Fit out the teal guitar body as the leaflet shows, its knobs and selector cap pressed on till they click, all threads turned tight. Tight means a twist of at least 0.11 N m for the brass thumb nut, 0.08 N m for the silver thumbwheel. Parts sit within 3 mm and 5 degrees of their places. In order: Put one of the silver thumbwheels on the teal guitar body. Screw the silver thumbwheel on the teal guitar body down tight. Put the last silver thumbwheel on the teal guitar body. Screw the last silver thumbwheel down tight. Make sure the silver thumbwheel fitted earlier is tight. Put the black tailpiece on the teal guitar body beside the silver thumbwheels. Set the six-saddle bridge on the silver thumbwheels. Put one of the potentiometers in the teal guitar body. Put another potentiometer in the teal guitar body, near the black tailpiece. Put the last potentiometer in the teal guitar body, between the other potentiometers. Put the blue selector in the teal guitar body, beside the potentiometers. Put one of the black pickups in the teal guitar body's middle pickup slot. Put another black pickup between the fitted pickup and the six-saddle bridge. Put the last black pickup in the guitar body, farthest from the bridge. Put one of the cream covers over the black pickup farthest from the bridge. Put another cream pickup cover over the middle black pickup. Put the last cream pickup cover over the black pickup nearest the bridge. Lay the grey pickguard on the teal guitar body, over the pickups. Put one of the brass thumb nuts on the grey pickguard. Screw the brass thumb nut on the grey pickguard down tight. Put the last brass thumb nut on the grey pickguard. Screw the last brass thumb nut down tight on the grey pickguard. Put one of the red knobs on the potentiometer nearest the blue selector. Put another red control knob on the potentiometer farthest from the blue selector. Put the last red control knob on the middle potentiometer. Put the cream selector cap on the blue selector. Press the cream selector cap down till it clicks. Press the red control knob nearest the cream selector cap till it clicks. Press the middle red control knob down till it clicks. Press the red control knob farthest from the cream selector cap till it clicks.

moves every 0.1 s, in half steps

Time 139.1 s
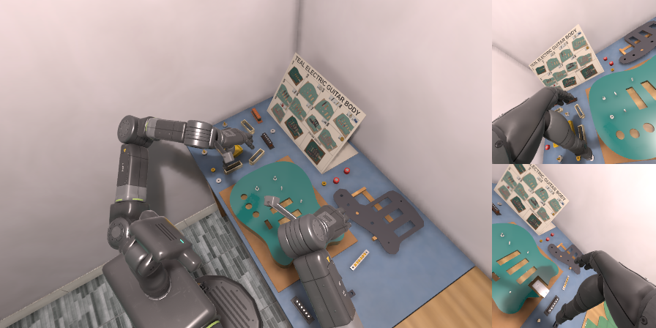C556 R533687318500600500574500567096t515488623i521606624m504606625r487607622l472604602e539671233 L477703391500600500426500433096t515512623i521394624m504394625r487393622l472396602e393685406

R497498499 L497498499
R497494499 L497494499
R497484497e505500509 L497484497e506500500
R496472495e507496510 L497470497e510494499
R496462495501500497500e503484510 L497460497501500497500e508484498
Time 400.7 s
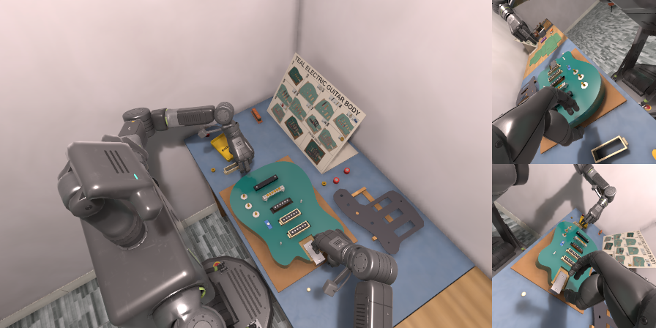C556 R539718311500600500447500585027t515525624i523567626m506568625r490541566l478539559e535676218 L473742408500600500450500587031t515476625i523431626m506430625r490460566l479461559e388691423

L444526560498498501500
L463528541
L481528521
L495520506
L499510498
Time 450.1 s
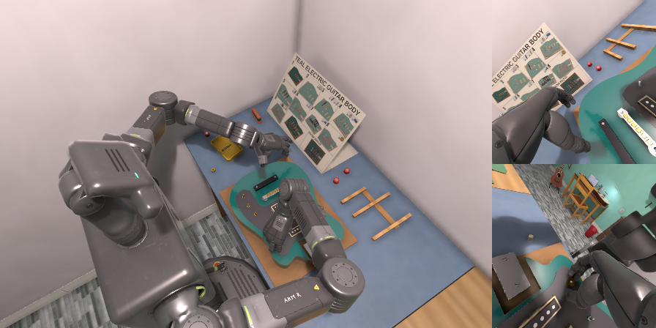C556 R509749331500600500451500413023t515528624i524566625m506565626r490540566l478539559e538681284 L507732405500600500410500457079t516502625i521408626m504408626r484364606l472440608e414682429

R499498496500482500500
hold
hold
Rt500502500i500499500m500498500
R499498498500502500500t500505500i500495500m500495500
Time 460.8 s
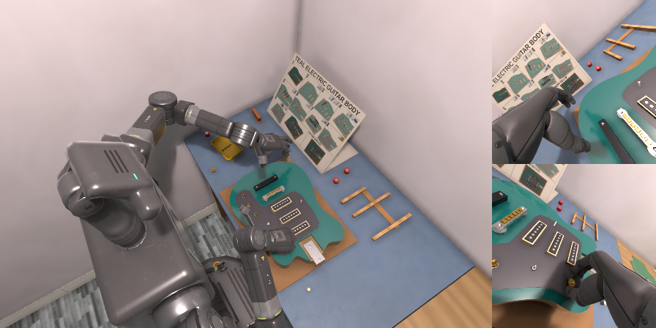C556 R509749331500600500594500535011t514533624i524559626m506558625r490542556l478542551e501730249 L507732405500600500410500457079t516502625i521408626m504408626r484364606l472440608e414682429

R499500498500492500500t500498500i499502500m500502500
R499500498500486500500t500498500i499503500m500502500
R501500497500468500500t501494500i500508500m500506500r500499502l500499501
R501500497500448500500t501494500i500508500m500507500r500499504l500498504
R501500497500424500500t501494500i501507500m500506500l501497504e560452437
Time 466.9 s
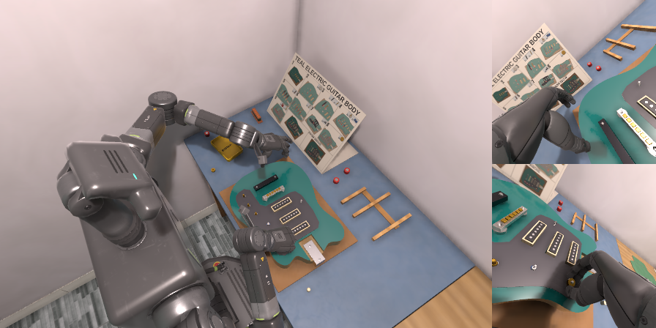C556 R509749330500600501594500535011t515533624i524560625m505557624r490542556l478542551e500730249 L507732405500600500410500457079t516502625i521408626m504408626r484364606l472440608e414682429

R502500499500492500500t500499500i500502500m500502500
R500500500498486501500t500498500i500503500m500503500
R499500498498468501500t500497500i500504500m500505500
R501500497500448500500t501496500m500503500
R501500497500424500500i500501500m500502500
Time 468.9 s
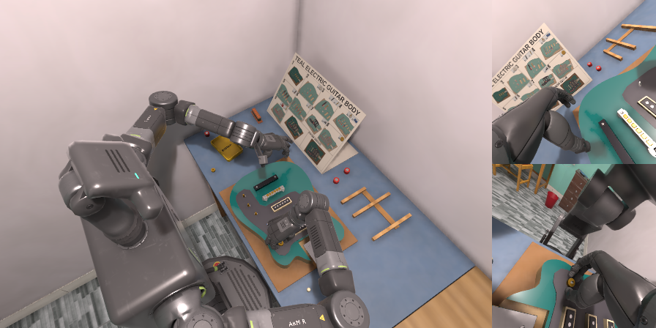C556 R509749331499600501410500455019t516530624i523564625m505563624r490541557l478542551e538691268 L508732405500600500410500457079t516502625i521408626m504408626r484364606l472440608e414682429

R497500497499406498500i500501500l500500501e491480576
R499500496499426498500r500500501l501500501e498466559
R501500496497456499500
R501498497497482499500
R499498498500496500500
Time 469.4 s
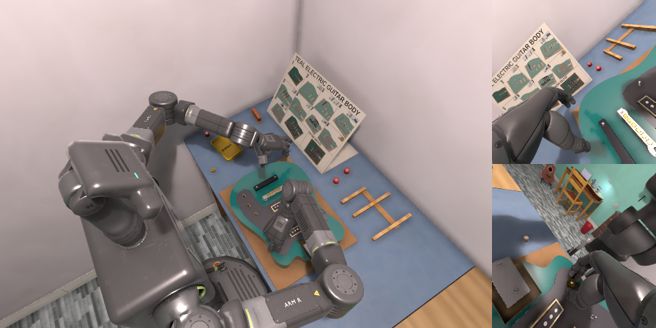C556 R509749331500600500440500420020t515529624i523565625m505563624r490541559l478541552e537686281 L508732405500600500410500457079t516502625i521408626m504408626r484364606l472440608e414682429

hold
Rr500500502l500499502
hold
hold
R497498497
hold
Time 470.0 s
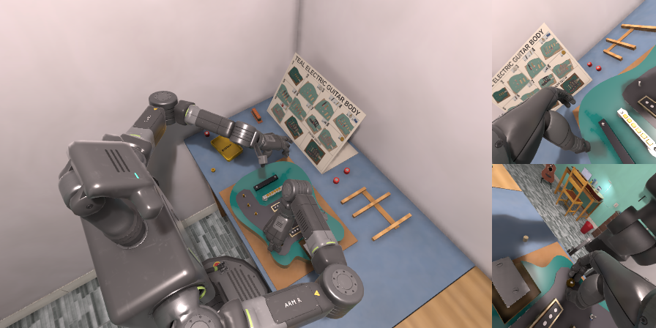C556 R509749331500600500440500420020t515529624i523565625m505563624r490541560l478540554e537686281 L508732405500600500410500457079t516502625i521408626m504408626r484364606l472440608e414682429

Rm500501500r500499502l500500501
Rm501502501r500500502l501499503
Rr500500502l501499504
Rt500503501i500498501m501498501r500500504l501499504
Rt500504500i500497500m500496500
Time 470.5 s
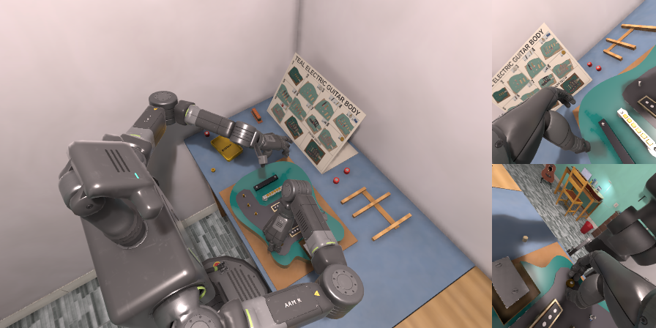C556 R509749331500600500440500420020t515529624i523564626m506564625r490541564l479539559e537686281 L508732405500600500410500457079t516502625i521408626m504408626r484364606l472440608e414682429

R499498498500502500500t500504500i500496500m500495500
R499500498500504500500t500505500i500494500m500495500
R499500498500506500500m500495500e503494497
R499500496500512500500t500499500i500499500m500495500
R501500496500520500500i500500499m500495500
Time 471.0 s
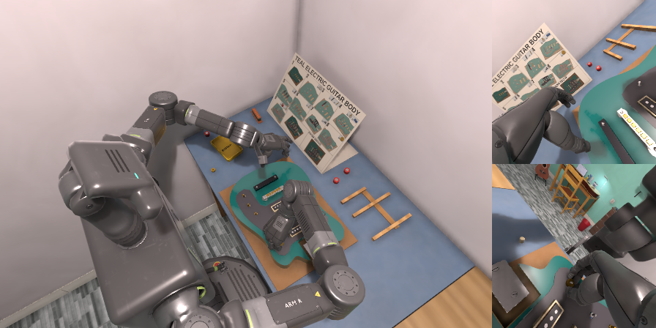C556 R509749331500600500434500425012t514532625i524560626m506557626r490541566l479539559e538685280 L508732405500600500410500457079t516502625i521408626m504408626r484364606l472440608e414682429

R501500497500536500500t501504499i500497499m500499500
R501500497500558500500t502512497i499494498m500498498r500500499l500500499
R501500497502582499500t502518495i499491498m499495497r500500497l500500497
R501500497500600500500t503520494i498490497m499492496l501500497e511512417
R501498496500608500500r500500497
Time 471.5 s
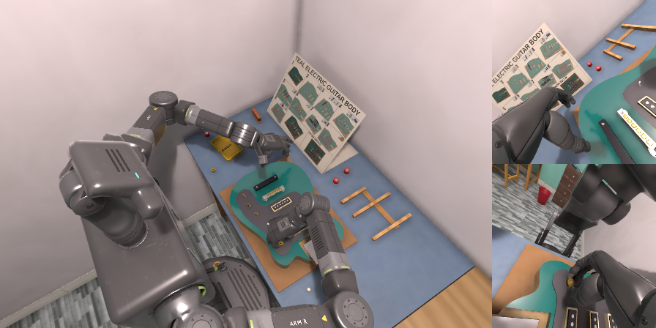C556 R509749331500600500401500484007t512535624i524558626m506555624r490540563l479539557e540688267 L508732405500600500410500457079t516502625i521408626m504408626r484364606l472440608e414682429

R501498496500608500500t506517494r500500497l501501497
R499500496502608499500i498489496m500495497
R499500496502608499500t507517494r500500497e494498403
R499500496503602501500r500501497l500500498
R496500495501600502500e480512423
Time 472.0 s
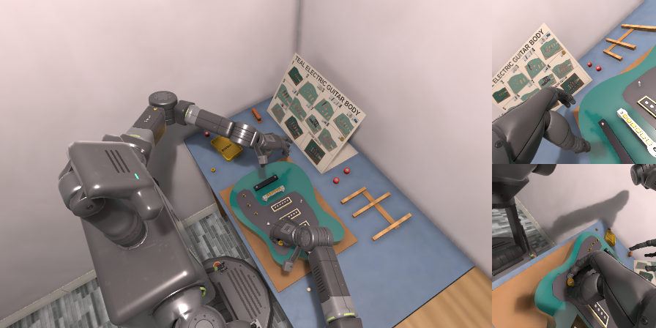C556 R510749331500600500431500572006t512535624i525558625m506554624r490541559l479540553e539689242 L508732405500600500410500457079t516502625i521408626m504408626r484364606l472440608e414682429

R494500495501598502500e459548431
R495498497502598499500t507517494i497490496m500496498r500501498l500501498e433586442
R494500495500602500500e420598460
R494500495500608500500
R495500497499610498500t508517494i497489496r499501499l500501499
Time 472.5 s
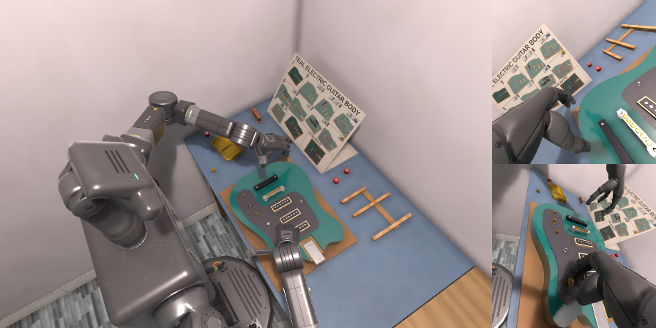C556 R510749330499600500518500598006t512536624i525559625m506555624r490542557l479541551e523707230 L508732405500600500410500457079t516502625i521408626m504408626r484364606l472440608e414682429

R496500499499610498500
R496500499499608498500
R496500499499608498500
R496500501499594498500
R496500501500572500500t508517495
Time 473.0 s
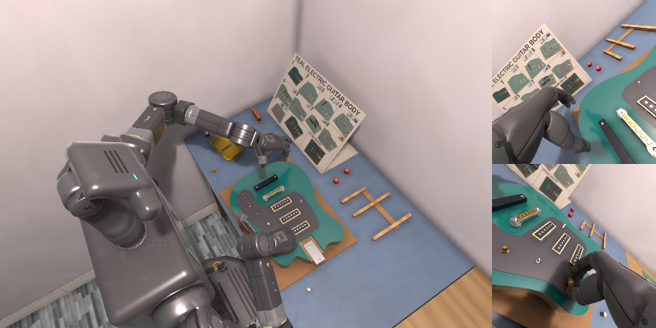C556 R509749330500600501589500546007t513535624i525559625m506555624r490543556l478542551e504727244 L507732405500600500410500457079t516502625i521408626m504408626r484364606l472440608e414682429

R498500501500542500500
R498500501497516499500
Rt509517494i497487496m500496499
hold
Rt507515495i497489496m500497499
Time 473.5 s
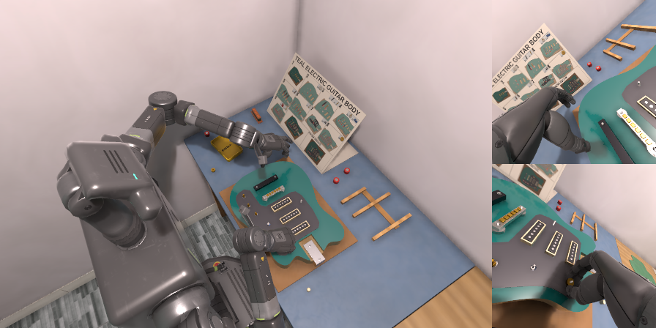C556 R509749330500600500594500534007t514535624i525559626m506554625r490543556l478542551e500730249 L508732405500600500410500457079t516502625i521408626m504408626r484364606l472440608e414682429

Rt502506498i499496498m500499499
Rt499500500i500501500m500501500
R499500503501498502500t499499500i500501500m500502500
R499500503501496502500t500499500i500502500m500502500
R498500501500492500500t500498500i500503500m500503500
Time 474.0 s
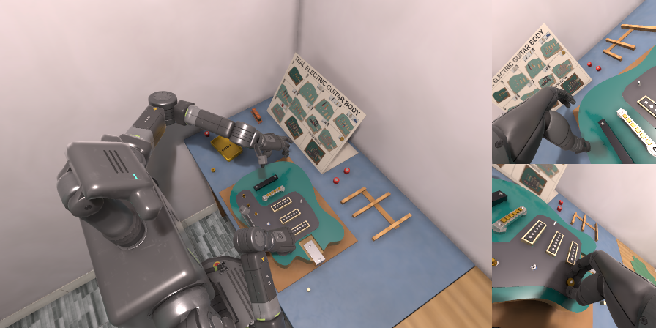C556 R509749330500600500593500536010t513533625i525561626m506556624r490543556l478542551e500730249 L507732405500600500410500457079t516502625i521408626m504408626r484364606l472440608e414682429

R498500501500486500500t501496500i500505500m500506500
R500500500500472500500t501494500i500507500m500509501r500499504l500499501
R500500500500454500500t502493500i499506500m500510501l501498505e538474461
R500500500500428500500i499505500m500506501r500498507l500498504
R502500499500406500500m500501500
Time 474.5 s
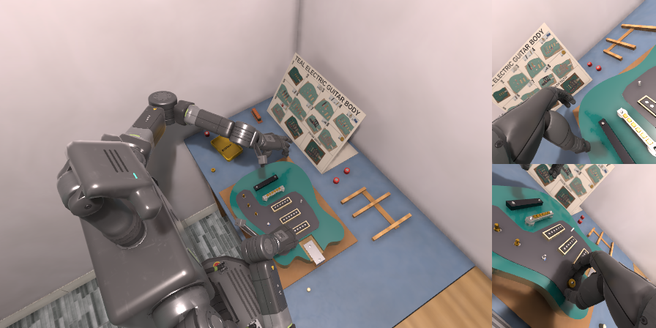C556 R509749331500600500575500566025t515527624i524567625m506567625r490541561l478540554e508724241 L507732405500600500410500457079t516502625i521408626m504408626r484364606l472440608e414682429

R501500497500394500500t501498500r500501503l500499505
R499500498501392502500t500502500m500499500r500500503
R499500498501394502500t500509498i500496499m500497499r500500502l501500503
R500500500501398502500t501516496i500493498m500494497r500500498l501501498
R500500500501400502500t501517495i499491498m500493497e562428518
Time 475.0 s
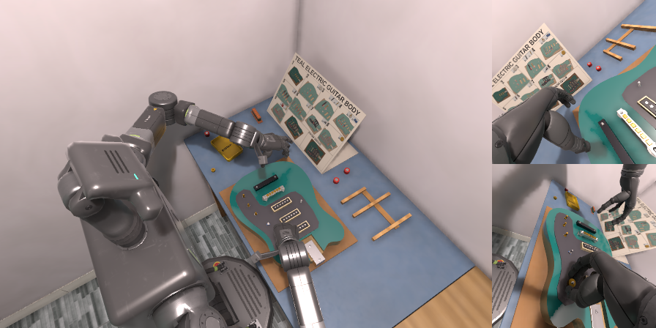C556 R509749331500600499489501599017t516533623i523565625m506563624r490541565l479539558e526705231 L508732405500600500410500457079t516502625i521408626m504408626r484364606l472440608e414682429

R500498500503400501500
R501496502503400501500r500500497l501501498
R499496504501394502500t499508498i500498500l501501498
R497496505500390500500t498505499i500499500m500499500r500500497l500501498
R497496505500390500500t497502500i501501501m500500501r500501497l500500498
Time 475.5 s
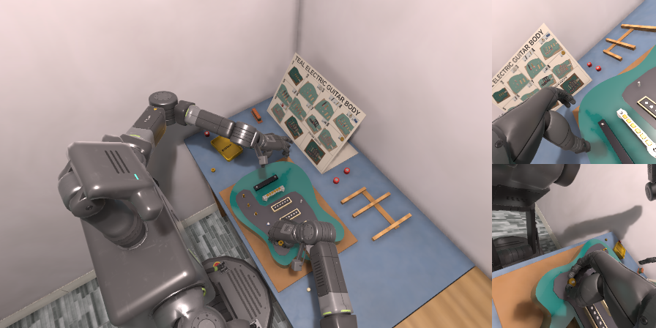C556 R510749330501600500408501540011t517535623i523561624m506561623r490541560l479541554e536696245 L508732404500600500410500457079t516502625i521408626m504408626r484364606l472440608e414682429

R497498503500388500500t497500500i501502501m500501501l500500498
R495498504500388500500t497499500i501503500r500501498l500501498e507482607
R494498502500390500500t498499500i500502500m500502500r500500499l500501500
R495498497498388501500t498495501i500503501m500503501r500497505l501498505e497474597
R497498497497400499500t500494501m500503501r500498508l501498507e496470585
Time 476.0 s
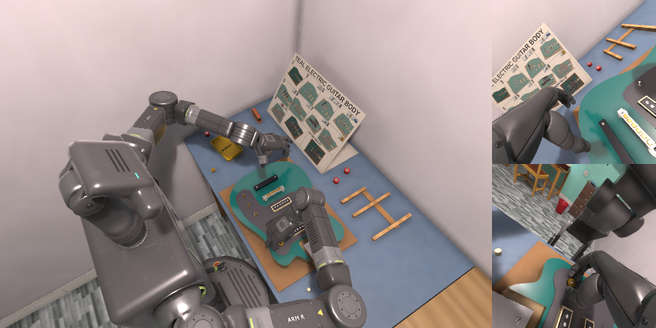C556 R509749331500600501417500444018t515531624i523565625m506564625r490540560l479540555e537691271 L508732405500600500410500457079t516502625i521408626m504408626r484364606l472440608e414682429

R497498497499420498500t499494501e499460570
R499500496500446500500l500500503e502460547
R501500496498474501500t500499500
Rt500501500r500500501
hold
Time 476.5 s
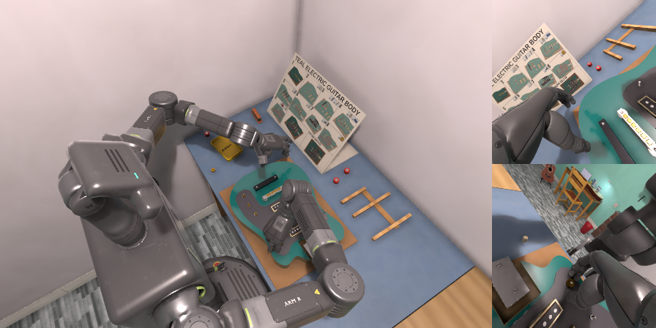C556 R509749331500600500440500420023t514527624i523566626m506565625r490540566l479539559e538684281 L508732405500600500410500457079t516502625i521408626m504408626r484364606l472440608e414682429

hold
Rt501505500i500494500m500495500
hold
R499500496500504500500t501506500i500494500m500495500
R499500496500506500500t500505500i500494500m500495500
R499500498500510500500t500505500i500494500m500495500
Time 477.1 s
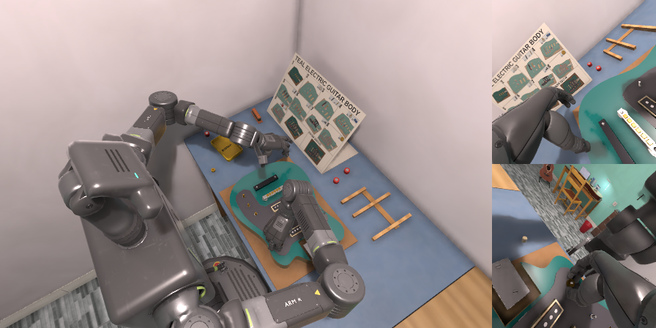C556 R509749331500600500438500422013t514531625i524560626m506559625r490540566l479539560e538684281 L508732405500600500410500457079t516502625i521408626m504408626r484364606l472440608e414682429

R499500498500518500500t501500499i500499499m500495500
R499502498500536500500t501505498i499496498m500499499
R499502498502552499500t502512497i499493498m500497498r500500498l500500499
R501500497502574499500t502518495i498490497m500495497r500500497l501500497
R499500498500592500500t503519494i498489496m500493496e512510425
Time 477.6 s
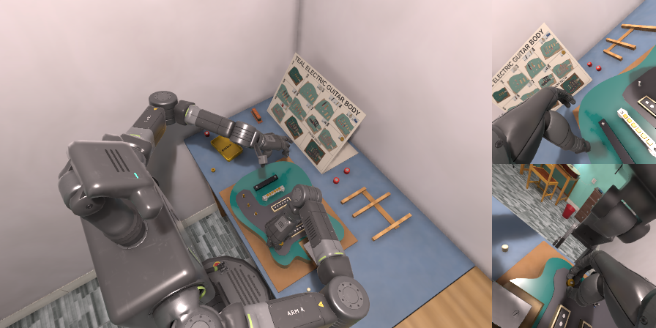C556 R509749331500600500417500444010t514533624i524558626m506557625r490540565l479539559e539687273 L508732405500600500410500457079t516502625i521408626m504408626r484364606l472440608e414682429

R499500498500602500500t504519494m499492496r500500497
R500500500502602499500t506518494r500500497l501500497
R499500498503602501500i497491497
R499500498503602501500m500493497r500500497e496502407
R500500500500602500500i497490497r500500497l500500498
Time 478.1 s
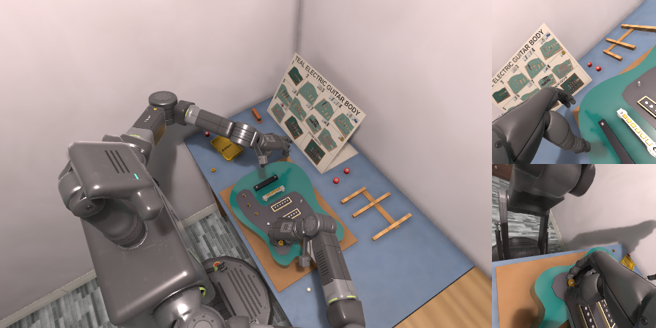C556 R509749331500600500405500531007t512534624i524557625m505556624r490540561l479539555e540689249 L508732405500600500410500457079t516502625i521408626m504408626r484364606l472440608e414682429

R500500500500602500500
R497500499502600499500e474524426
R497500499502598499500t506518494r500501498l500501498e452564434
R499500498502598499500e437582449
R499500498500598500500
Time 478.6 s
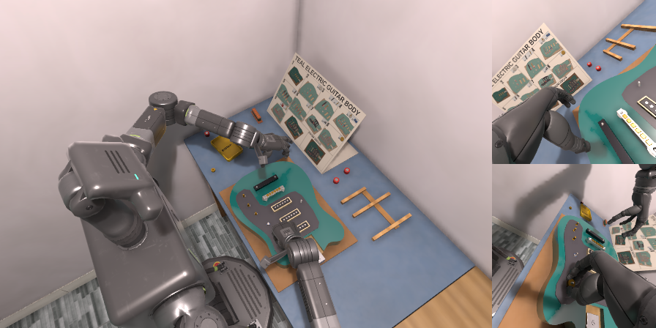C556 R509749331500600500475500597008t513534624i524556626m506557625r490540557l479540552e531698232 L508732405500600500410500457079t516502625i521408626m504408626r484364606l472440608e414682429

R499500498500586500500r499501499l500501499
R500500500502568499500
R500500500501542497500
R500500500499518498500r500502499l500501500
hold
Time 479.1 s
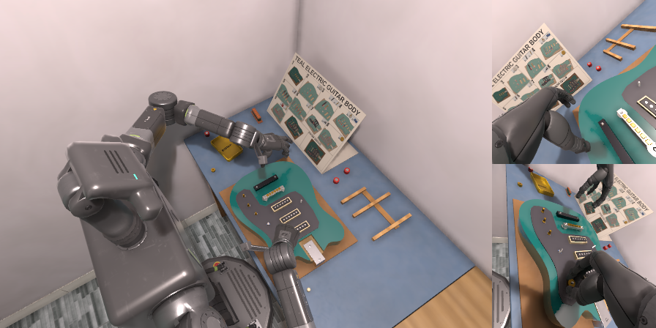C556 R509749331500600500525500597008t514534624i524556626m506557625r490541556l478541551e523708231 L508732405500600500410500457079t516502625i521408626m504408626r484364606l472440608e414682429

hold
Rt503511497i499494498m500496498
R499500498500498500500t500502500i500499500m500499500r500499500
Rt500499500i500501500m500501500
R499500498500496500500t500499500i499502500m500502500
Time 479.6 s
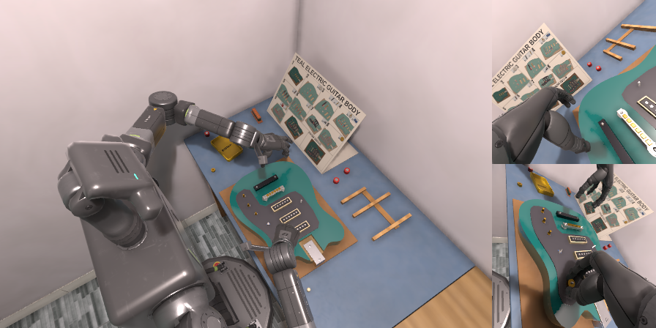C556 R509749331500600500525500597010t514532625i524557626m506558625r490542556l478542551e523708231 L508732405500600500410500457079t516502625i521408626m504408626r484364606l472440608e414682429

R499500498500492500500t500498500i499502500m500502500
R499500498500486500500t501498500i500503500m500503500
R499500498500470500500t501494500i500509500m500507500r500499502l500499501
R499500498500450500500t501494499i500510499m500508500r500499506l501497503
R500500500500432500500t501494499i500509499m500505500r500499506l501498506
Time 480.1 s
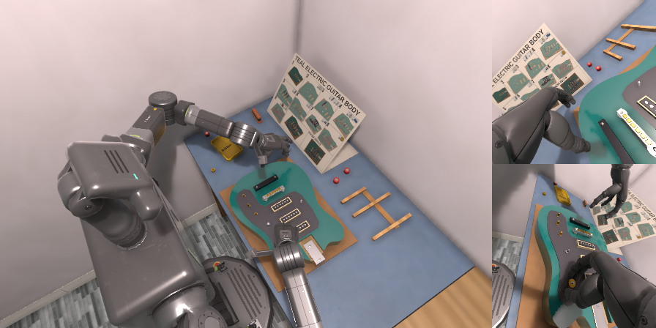C556 R509749331500600500495500600024t515527624i524566625m506566625r490541559l478540553e527703230 L508732405500600500410500457079t516502625i521408626m504408626r484364606l472440608e414682429

R502500499500420500500l501499504
R502500499500416500500m500499500r500500502l500500502
R500498500500414500500t500501500i500502500m501500500r500500504l500500504
R497498499500414500500t501508499i500497500m500497499r500500503l500500503
R497498499501416502500t501515497i499494499m500495498r500500499l501500500
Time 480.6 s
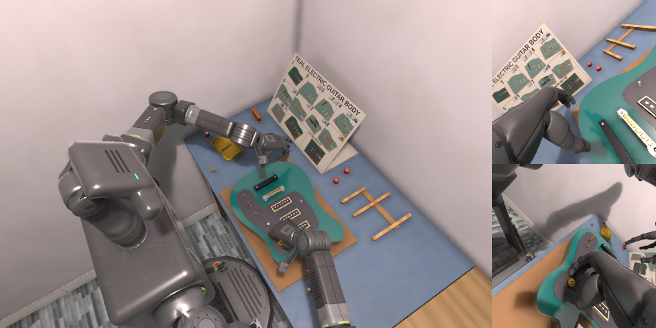C556 R510749331500600500427501568023t516529623i524568625m506564624r490540565l478539559e536694239 L508732405500600500410500457079t516502625i521408626m504408626r484364606l472440608e414682429

R496498499501424502500t501517496i499492498m500493497
R498498501502438499500i499494499
R496496501502464499500t500510497i500496499m500496499r500500497l501500498
Ri500497500l501500498
Rr500500497l500500498
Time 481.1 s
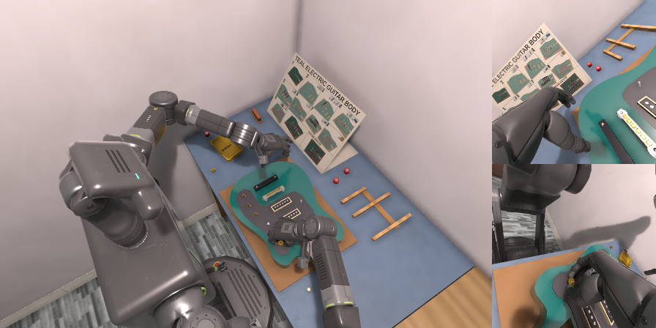C556 R510749331500600500407500537011t516535622i523562624m506559623r490540561l479539556e537694249 L508732405500600500410500457079t516502625i521408626m504408626r484364606l472440608e414682429

Rt500507498i500498500m500498500r500500497l500500498
Rl500500498
Rt500515495i499495498m500495498r500501498l500501498
Rt501520493i499493498m500493497
Rt501521492i499492498m499492497r499501499l500501499
Rr499501499l500501499
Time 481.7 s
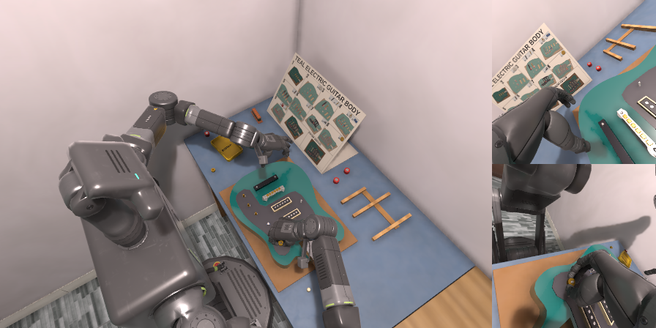C556 R510749331500600500407500537009t517536623i523561624m506558623r490541558l479540552e538694249 L508732405500600500410500457079t516502625i521408626m504408626r484364606l472440608e414682429

Ri499492497
R496498499500502500500r500501499l500501499
R496498501500506500500r500501499
R496498501500512500500
R496498499502536499500
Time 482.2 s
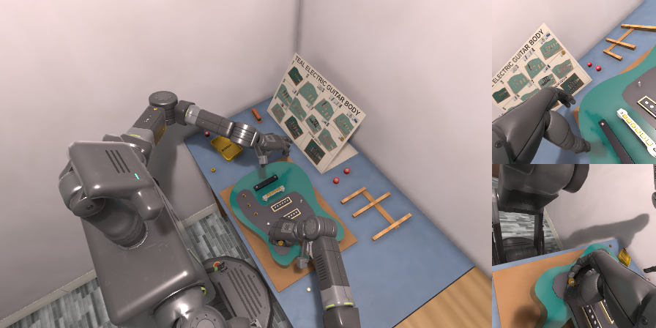C556 R510749331499600500408500540008t517536623i524560624m505558623r490542556l478542551e537694248 L508732405500600500410500457079t516502625i521408626m504408626r484364606l472440608e414682429

R496498499501560497500
R496498499500576500500
R496498501500576500500
R496498501502550499500
hold
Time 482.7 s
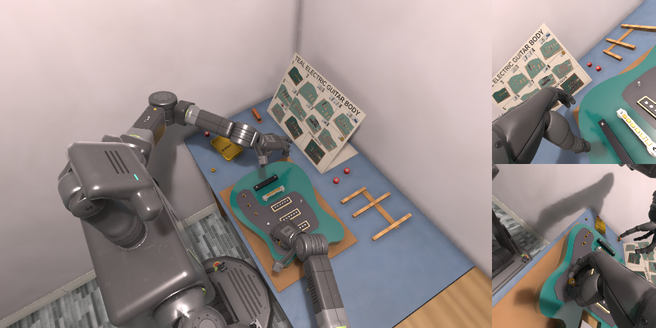C556 R510749330500600499444501583008t517536623i524560624m505558623r490542556l478542551e535695236 L508732404500600500410500457079t516502625i521408626m504408626r484364606l472440608e414682429

hold
hold
R496498501502536499500
R496498501500572500500
R496498501502586499500
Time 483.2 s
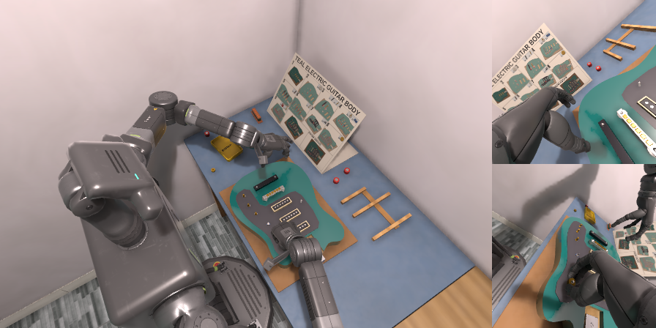C556 R510749330500600499467501594008t517536623i524560624m505558623r490542556l478542551e533696232 L508732405500600500410500457079t516502625i521408626m504408626r484364606l472440608e414682429

R496498501502580499500
R499496503502552499500
R499498503502522499500
R499498503
hold
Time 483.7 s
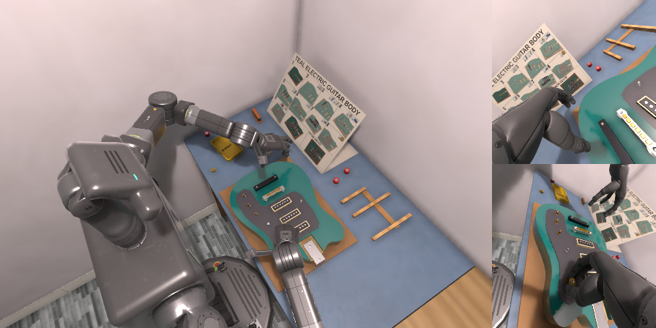C556 R509749330500600500505501600008t517536623i524560623m505558623r490542556l478542551e528702230 L508732404500600500410500457079t516502625i521408626m504408626r484364606l472440608e414682429

R499498503502506499500t499520492i498493498m501492497
R499498503502534499500
R499498503500566500500
R499498503500584500500
R499498503502582499500
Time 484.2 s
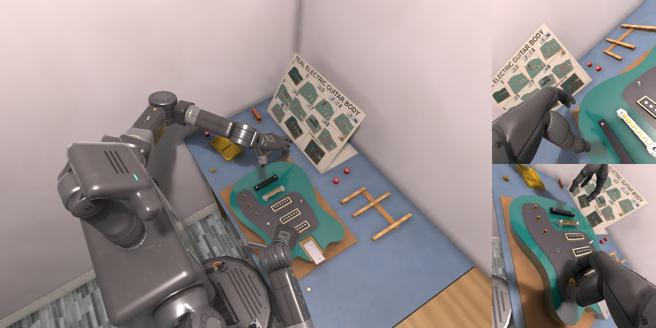C556 R509749330500600499535501594008t516536623i523560624m506558624r490542556l478542551e521711233 L508732404500600500410500457079t516502625i521408626m504408626r484364606l472440608e414682429

R500498500502554499500
R500498500
hold
hold
R500498500502526499500
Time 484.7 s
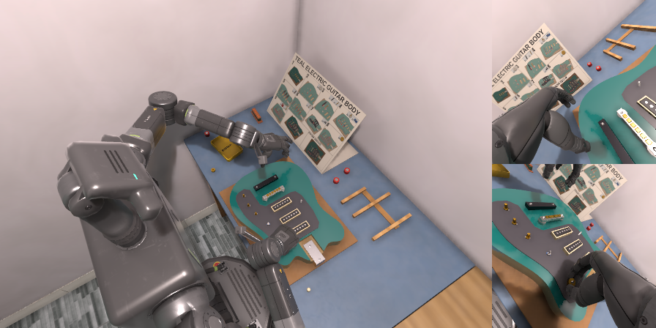C556 R509749330500600500562500578009t515536623i523560624m506558624r490542556l478542551e517717237 L508732405500600500410500457079t516502625i521408626m504408626r484364606l472440608e414682429

R501498502502550499500
R501498502500558500500t502520492m499491496
R500498500500556500500e468532550
R500498500499536498500
hold
